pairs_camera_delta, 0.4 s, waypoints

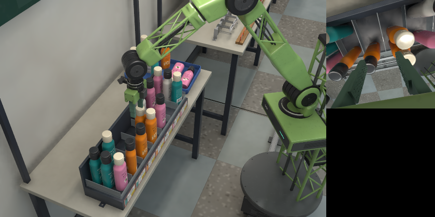R -112 11 1617, 0 74 67, 40 -61 68, 58. Base. Camera 1374, 0 -74 -67

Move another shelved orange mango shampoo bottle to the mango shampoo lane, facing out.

position x=-23 y=+104 z=-97 rotation rx=-0.1 ry=-0.9 rz=-1.0 | base forward=+0 left=+0 turn_left=+0.0
